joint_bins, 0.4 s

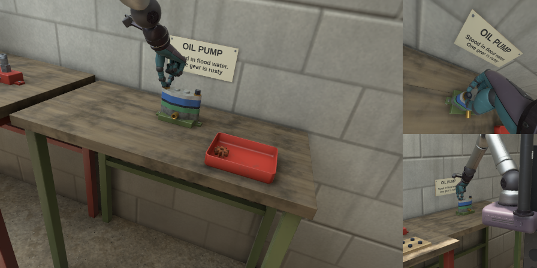R joints 32 43 -1 90 16 11 -18, 585 -304 122, 0 1 -100, 88 -48 -1, 7, tips 9 32 123, 17 64 125, 7 45 62, -10 43 56, -22 42 50. Torso joints 698. Base. Camera -213 -498 389, 88 6 -47, 14 -98 14

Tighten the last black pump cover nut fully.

148 104 147 139 125 143 108 128 131 109 128 127 146 128 128 127 135 128 126 134 128 126 133 128 128 128 128
